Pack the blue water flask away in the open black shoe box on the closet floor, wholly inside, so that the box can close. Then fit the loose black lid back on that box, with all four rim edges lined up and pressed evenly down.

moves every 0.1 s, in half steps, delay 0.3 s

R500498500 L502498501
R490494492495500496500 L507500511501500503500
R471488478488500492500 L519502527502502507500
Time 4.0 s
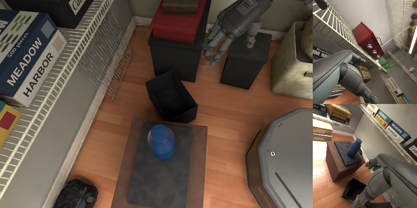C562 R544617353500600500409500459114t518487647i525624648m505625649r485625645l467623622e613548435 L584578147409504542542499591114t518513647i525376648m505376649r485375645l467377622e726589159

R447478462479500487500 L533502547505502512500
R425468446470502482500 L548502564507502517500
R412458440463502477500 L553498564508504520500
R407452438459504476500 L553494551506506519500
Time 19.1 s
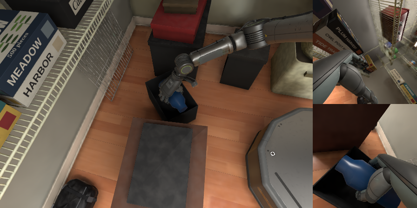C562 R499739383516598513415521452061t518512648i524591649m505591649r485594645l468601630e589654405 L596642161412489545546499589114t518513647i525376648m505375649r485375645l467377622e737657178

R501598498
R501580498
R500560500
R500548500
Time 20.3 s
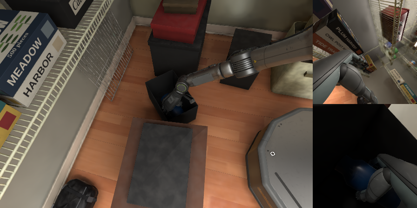C562 R499777382516598514415521452061t518512648i524591649m504591649r485594645l468601630e575666380 L596642161412489545546499589114t518513647i525376648m505375649r485375645l467377622e737657178

R499496502t500511499i500494499m500496499r500498500
Rt500499500i500501500m500501500r500501500l500501500
R499494502
R500492500i500501500m500501500r500501500l500502500
R500488500t500501500i500501500m500501500r500501500l500502500
R500474500t500499500i500503500m500502500r500503500l500503500
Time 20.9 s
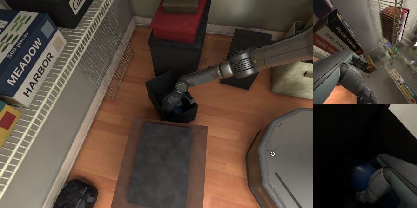C562 R499777382516598514415521452065t518509648i525592649m504592650r485595645l468601630e575666380 L596642160412489545546499589114t518513647i525376648m505375649r485375645l467377622e737657178

R500456500t500497500i500508500m500508499r500507500
R498426499t500495500i500512500m500513499r500511500l500505499
R500402500t500493500i500515500m501516498r500514499l500509497
R499380502t499490500i500516499m501516498r500511499l499512495
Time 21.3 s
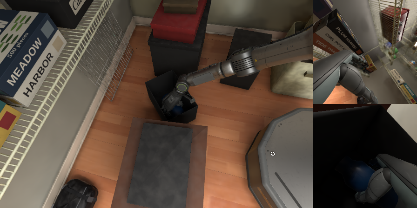C562 R499775382516598514415521452071t518507648i525596649m504595650r485598645l468604630e576666381 L596642161412489545546499589114t518513647i525376648m505375649r485375645l467377622e737657178

R502368501i500510500m500509500r500508500l499510495
R502360501t500498500i500503500m500502501r500503500l499506497
R502358501t500502500i500498501l499504498
R503356499l499503499
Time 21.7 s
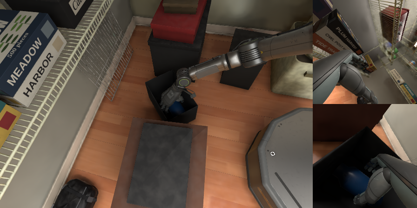C562 R498759382515598514415520452100t518497648i525614648m505614648r485613644l467614627e584663391 L596642160412489545546499589114t518513647i525376648m505375649r485375645l467377622e737657178

R501356496499498497500m500499500l499502499
R492360485501494496500l500501500
R480364470503488497500l500499501
R470370457505484497500l500498501
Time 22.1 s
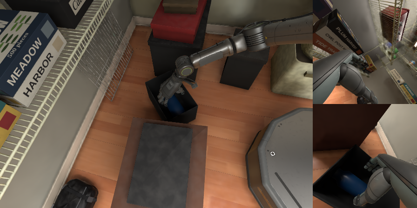C562 R498736382515598514415520452099t518497648i525614649m505614649r485615644l467616626e589654405 L596642160412489545546499589114t518513647i525376648m505375649r485375645l467377622e736657178

R465372446505484497500
R462376437503484497500
R460382430501484498500
R458386423496484501500
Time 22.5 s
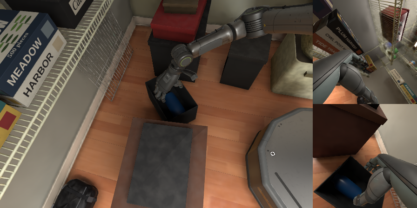C562 R495715378515597517418522447099t518497648i525614649m505614649r485615644l467616626e586643414 L596642160412489545546499589114t518513647i525376648m505375649r485375645l467377622e736657178

R457392419491484501500
R455396412487484502500
R454402407485484501500
R454410403482484503500
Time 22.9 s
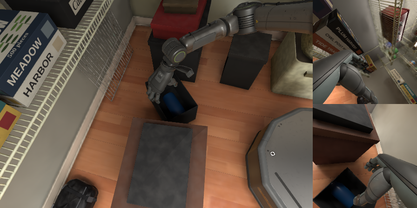C562 R488696366514597519423522440099t518497648i525614649m505614649r485615644l467615626e575637413 L596642160412489545546499589114t518513647i525376648m505375649r485375645l467377622e736657178

R453416398482484503500
R453422394482482505500
R452428390484482505500
R452438383486482504500
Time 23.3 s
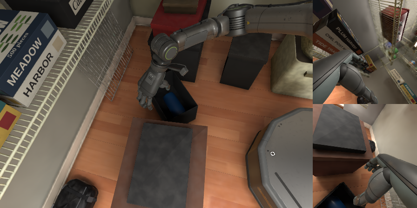C562 R480680351511599512429516431099t518497648i525614649m505614649r485615644l467615626e563635408 L596642161412489545546499589114t518513647i525376648m505375649r485375645l467377622e737657178

R453448380490482505500
R455460374494480504500
R459472369497480503500
R464486366503480503500
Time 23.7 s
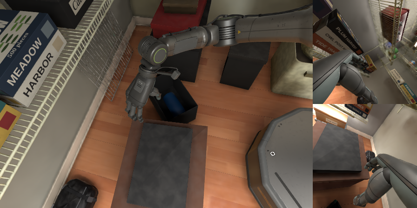C562 R472669332508600504436508423099t518497648i525614649m505614649r485615644l467615626e551637397 L596642161412489545546499589114t518513647i525376648m505375649r485375645l467377622e737657178

R469500370507480504500
R477514389507482504500
R485522417507486504500
R493520451
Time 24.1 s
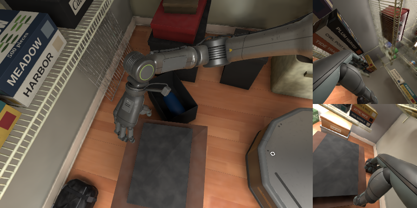C562 R465665311506600504445507417099t518497648i525614649m505614649r485615644l467615626e539642376 L596642161412489545546499589114t518513647i525376648m505375649r485375645l467377622e737657178

hold
hold
hold
hold
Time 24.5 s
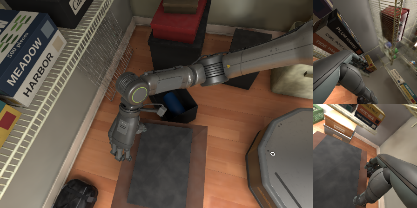C562 R462669298504600508452509413099t518497648i525614649m505614649r485615644l467615626e535646358 L596642160412489545546499589114t518513647i525376648m505375649r485375645l467377622e737657178

hold
hold
R501500503
hold
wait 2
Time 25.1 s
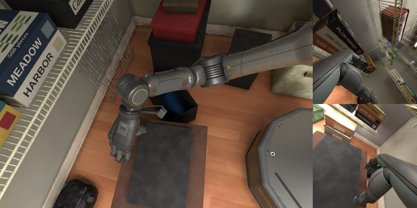C562 R462669298504600508452509413099t518497648i525614649m505614649r485615644l467615626e535647357 L596642160412489545546499589114t518513647i525376648m505375649r485375645l467377622e737657178

R500510500500498500500t500499500i500501500m500501500r500501500l500501500
R500522500t500496500i500504500m500505500r500505500l500504498
R500534500t500492500i500505501m500508500r500508500l500506497
R500538500t500491499i500508499m500510500r500508500l500508496
R500538500i500506499r500506500
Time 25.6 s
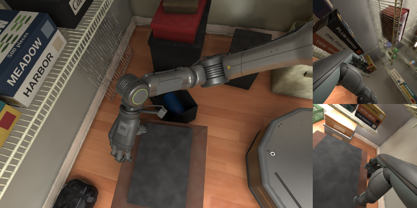C562 R462670298504600508452509413099t518497648i525614649m505614649r485615644l467615626e535647357 L596642160412489545546499589114t518513647i525376648m505375649r485375645l467377622e737657178

R500536500m500503500
R497536501
R499534502502498501500
R502522501501488503500
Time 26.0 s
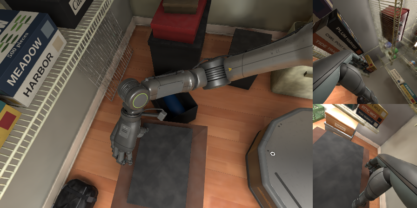C562 R462676298504600508452509413114t517488647i525623649m505624649r485624644l467622623e537649356 L596642160412489545546499589114t518513647i525376648m505375649r485375645l467377622e737657178

R504510501501476503500
R504508508501464504500
R499506515500458506500t499502501
R498504518499454508500t498503501
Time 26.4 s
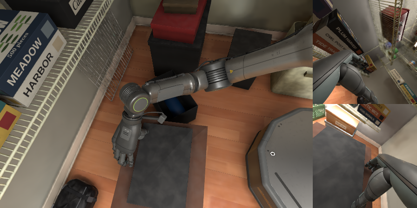C562 R462681298504600509454510412114t518486646i525624648m505625649r485625644l467623622e538651355 L596642160412488545546499589114t518513647i525376648m505375649r485375645l467377622e737657178

R500504519499452510500t497504501i501499500
R500504519499452510500t497505501
R503504518499452510500t496506501i502499500
R506504519497452510500t496506502
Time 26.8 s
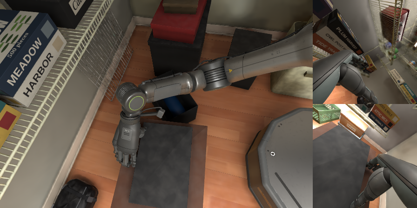C562 R462681299499599511473510404114t520484646i524625648m505625649r485625644l467623622e536649355 L596642160412488545546499589114t518513647i525376648m505375649r485375645l467377622e737657178

R509500518497452510500t499501501
R511496516497452510500t501498500
R514498515498454508500
R516498516498454508500
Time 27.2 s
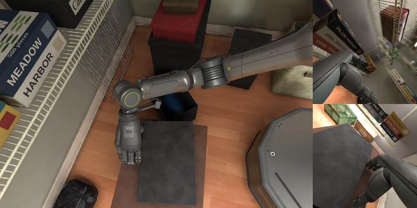C562 R461682302491599510499510400114t517489647i525624648m505625649r485625644l467623622e535647356 L596642160412489545546499589114t518513647i525376648m505375649r485375645l467377622e737657178

R520498517498454508500
R522496518498454508500
R524498518496454507500i500498501
R522498516496458507500
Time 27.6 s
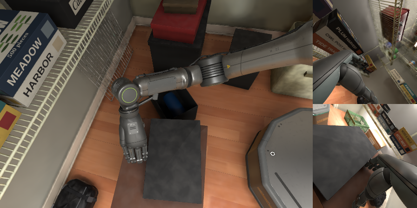C562 R463682304484599505525509403114t518488647i526624648m505625649r485625644l467623622e534646358 L596642160412489545546499589114t518513647i525376648m505375649r485375645l467377622e737657178

R520498515496464505500i500499500
R514498509i500501500
R509498505499488502500
Ri500502499
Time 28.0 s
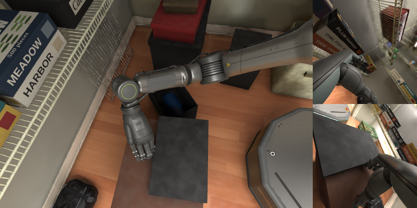C562 R466682307479598498548508413114t518488647i525623649m505625649r485625644l467623622e535645360 L596642160412489545546499589114t518513647i525376648m505375649r485375645l467377622e737657178

hold
R500498500
hold
R500496500
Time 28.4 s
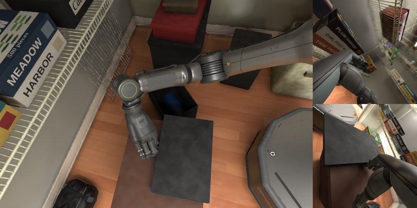C562 R468682308478597494557508418114t518488647i525623649m505625649r485625644l467623622e535645360 L596642160412489545546499589114t518513647i525376648m505375649r485375645l467377622e737657178

R496480501500506500500
R493458502500512500500
R492438499500520500500
R497430497499528497500
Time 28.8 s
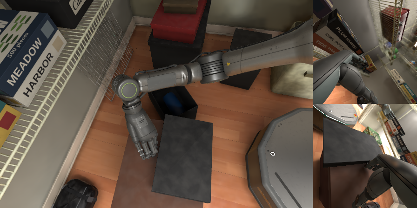C562 R468682308478597495557509418114t518488647i525619650m505625649r485625644l467623622e535645360 L596642160412489545546499589114t518513647i525376648m505375649r485375645l467377622e737657178

R513444485495536496500
R533466477492544493500
R549488472490548492500
R557498468488550492500
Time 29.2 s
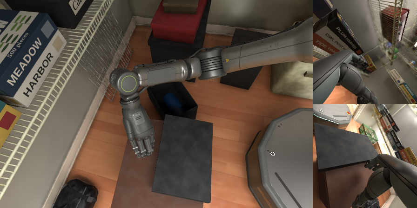C562 R467672308478597497547508412114t518488647i525619650m505625649r485625644l467623622e533643363 L596642160412489545546499589114t518513647i525376648m505375649r485375645l467377622e737657178

R559502467486550491500
R559504467486548491500
R557504468486548491500
R556502470488550492500
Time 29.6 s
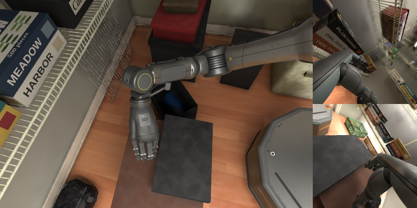C562 R474670303481598498521502402114t518488647i525619650m505625649r485625644l467623622e539646368 L596642160412489545546499589114t518513647i525376648m505375649r485375645l467377622e737657178

R556502470488550492500
R556502470486550491500
R554504469486550491500
R554504471488550492500
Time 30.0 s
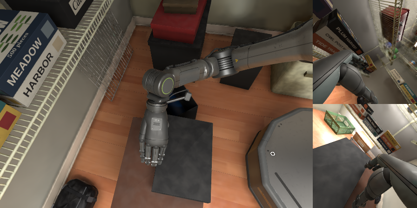C562 R484671298485599496493495400114t518488647i525619650m505625649r485625644l467623622e548653372 L596642160412489545546499589114t518513647i525376648m505375649r485375645l467377622e737657178

R554502469488550492500
R554502471488550492500
R554502471488550492500
R555504472488548492500
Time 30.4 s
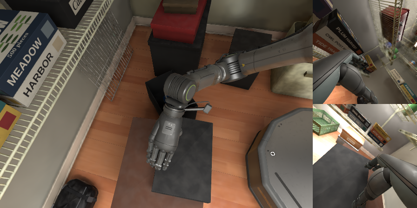C562 R493672292488599493464489407114t518488647i525619650m505625649r485625644l467623622e557661371 L596642160412489545546499589114t518513647i525376648m505375649r485375645l467377622e737657178

R556504470488548492500
R556504470488550492500
R559504469488550492500
R559504469489550490500
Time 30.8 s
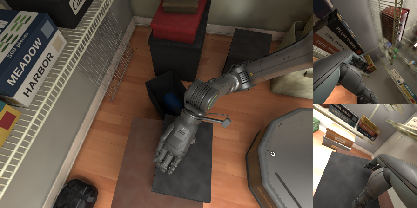C562 R501672287490599489439485422114t518488647i525619650m505625649r485625644l467623622e568670365 L596642160412489545546499589114t518513647i525376648m505375649r485375645l467377622e737657178

R561504467489548490500
R559506469490548491500
R549516474494538494500
R533530481496526494500
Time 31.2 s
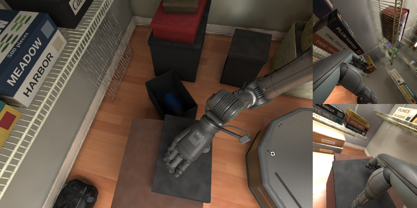C562 R511673282491598484419484444114t518488647i525619650m505625649r485625644l467623622e582679350 L596642160412489545546499589114t518513647i525376648m505375649r485375645l467377622e737657178

R518540491499514497500
R507542498
R493532502
R480518504
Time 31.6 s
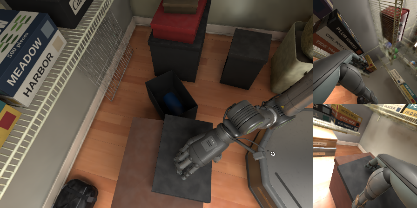C562 R518676278491598482409485462114t518488647i525619650m505625649r485625644l467623622e598685330 L596642160412488545546499589114t518513647i525376648m505375649r485375645l467377622e737657178

R471508505
R464506507
R461506508
R461504508m498500501
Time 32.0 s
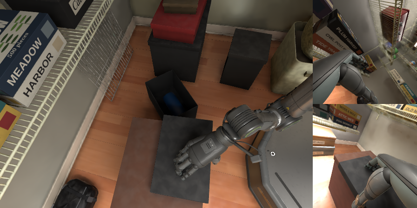C562 R517680278490598482408484464114t518488647i525619650m506624648r485625644l467623622e604685328 L596642160412488545546499589114t518513647i525376648m505375649r485375645l467377622e737657178

R463504509
R466504508
R475504506
Rm498499501
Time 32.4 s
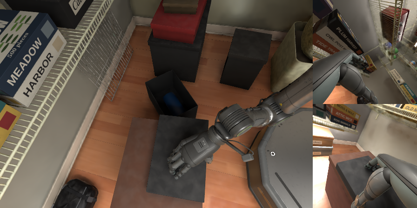C562 R511681279490598482408484464114t519486647i525619650m506625649r485625644l467623622e597685333 L596642160412488545546499589114t518513647i525376648m505375649r485375645l467377622e737657178

hold
Rm498499501
Rt499502501
hold
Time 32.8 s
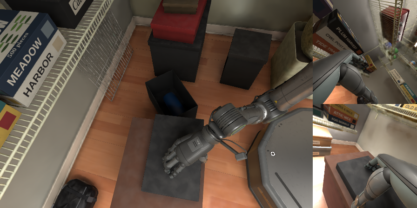C562 R507680279490598482408484464114t518486647i525619650m505625649r485625644l467623622e593684336 L596642160412488545546499589114t518513647i525376648m505375649r485375645l467377622e736657178

R504500506498500499500t499503501m498498501
R515494513496500507500
R526488531494498513500
R532488557496494513500
R532490582499488510500t500499499m501500499
R532494603499486508500m502501499
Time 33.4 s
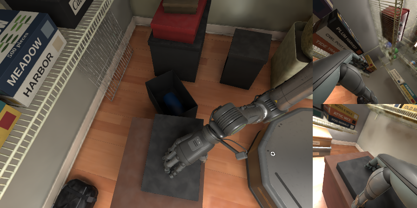C562 R508680280488597481408482464114t518488647i525619650m504625650r485625644l467623622e594684337 L596642160412488545546499589114t518513647i525376648m505375649r485375645l467377622e736657178

R533496612500484506500
R532496614500484506500
R520496601500482506500
R491500579503476505500
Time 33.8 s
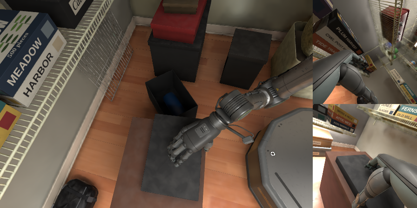C562 R513679291483596479412475460114t518487647i525619650m504624649r485625644l467623622e599683356 L596642160412488545546499589114t518513647i525376648m505375649r485375645l467377622e737657178

R462500557505470504500
R444500543505466504500
R434498535504464506500
R431498532506462506500
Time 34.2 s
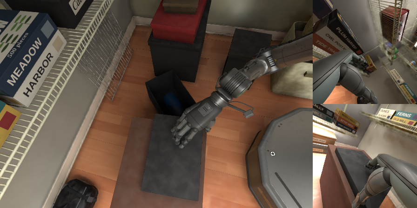C562 R516678308481596478418472451114t518487646i525619650m505624649r485625644l467623622e601670389 L596642160412488545546499589114t518513647i525376648m505375649r485375645l467377622e737657178

R427498529506462508500
R429498525506462508500
R427498523506462508500
R427496518505462510500
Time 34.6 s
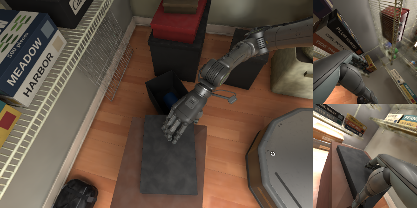C562 R506679314483596477430472434114t518487646i525619650m505624649r485625644l467623622e589657402 L596642160412489545546499589114t518513647i525376648m505375649r485375645l467377622e736657178

R425496516505462510500
R425496511505462510500
R424498507505460510500
R425498503505460510500
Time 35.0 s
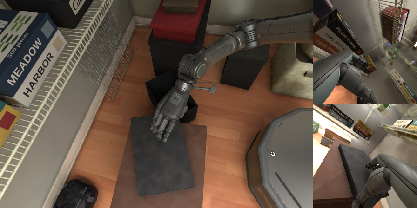C562 R494679318484596477448472419114t518487646i525619650m505624649r485625644l467623622e578650404 L596642160412489545546499589114t518513647i525376648m505375649r485375645l467377622e736657178

R435488500507462511500
R451470497514466509500
R463458484522468509500
R466456462524470510500t500500501
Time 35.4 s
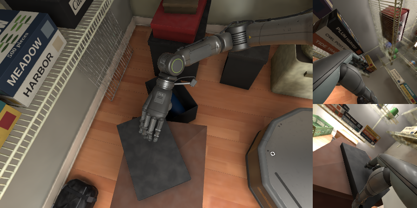C562 R482679319485596476469473409114t518487646i525619650m505624649r485625644l467623622e565647399 L596642160412489545546499589114t518513647i525376648m505375649r485375645l467377622e737657178

R458466434522466511500
R445480411517462514500
R432490392511458516500
R427496383509454518500
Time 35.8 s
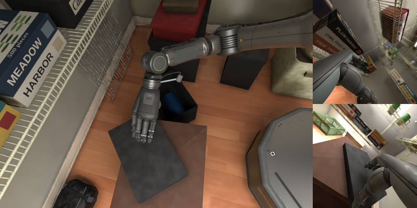C562 R474674317483597483488481403114t518488647i525619650m505624649r485625644l467623622e553645391 L596642161412489545546499589114t518513647i525376648m505375649r485375645l467377622e737657178

R426498379506454519500
R426498379506454519500
R428500384505456516500
R435498395505460516500
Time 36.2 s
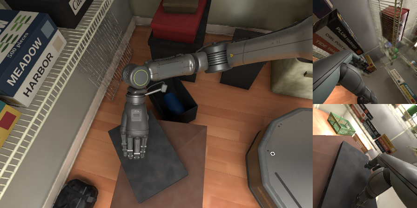C562 R463672302479597486512488401114t518487647i525619650m505624649r485625644l467623622e539646369 L596642160412489545546499589114t518513647i525376648m505375649r485375645l467377622e737657178

R448498414504466514500
R465498438503476509500
R478498463502486507500
R490498484
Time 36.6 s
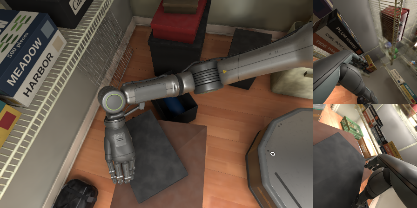C562 R451673283474595483538494408114t518487647i525619650m505624649r485625644l467623622e526639344 L596642160412489545546499589114t518513647i525376648m505375649r485375645l467377622e737657178

R496498492499498502500
hold
hold
hold
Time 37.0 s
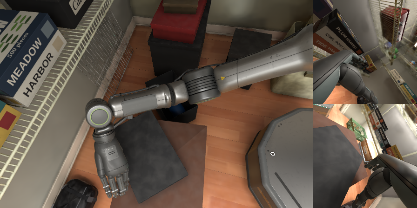C562 R446673275472594481548497412114t518487647i525619650m505624649r485625644l467623622e521633334 L596642160412488545546499589114t518513647i525376648m505375649r485375645l467377622e737657178

R502514492500506500500
R502530486499510502500
R502548486499510502500
R504550493
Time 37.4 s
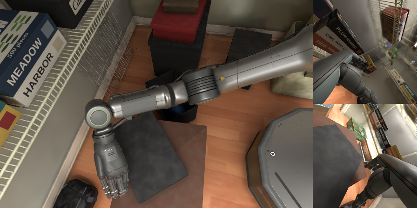C562 R445673274472594481548497412114t518487647i525619650m505624649r485625644l467623622e521632333 L596642160412489545546499589114t518513647i525376648m505375649r485375645l467377622e737657178

R520538504500500500500
R534522513500496500500
R546508521500490500500
R551504525500486500500
